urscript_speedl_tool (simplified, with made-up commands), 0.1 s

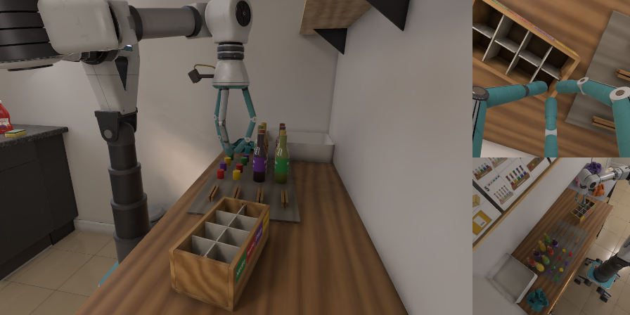R -10 170 600, 1 100 -2, 34 2 94, 13, tips 0 -13 200, 11 6 199, -12 6 200. Base. Camera 427, 0 30 95, 100 -1 0

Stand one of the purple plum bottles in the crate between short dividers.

speedl(in_tool([0.001, 0.014, -0.006, 0.00, 0.00, 0.00]), a=5)
rq_move(236)
set_thumb([0.000, 0.000, 0.000])
set_index([0.000, 0.000, 0.000])
set_middle([0.000, 0.000, 0.000])
set_base([-0.051, 0.207, 0.43])
